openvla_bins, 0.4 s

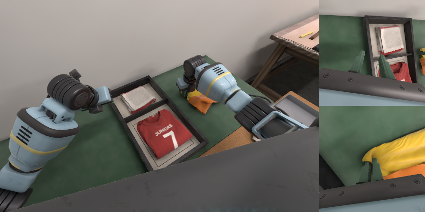R 139 -65 791, -4 51 86, 95 -26 19, 6. L -209 -12 569, 6 11 99, 95 -30 -2, 36. Base. Head -15 52. Camera 1398, 0 -62 -79

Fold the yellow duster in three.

127 115 120 132 127 128 1 128 128 128 128 128 128 84 128 128 128 128 128
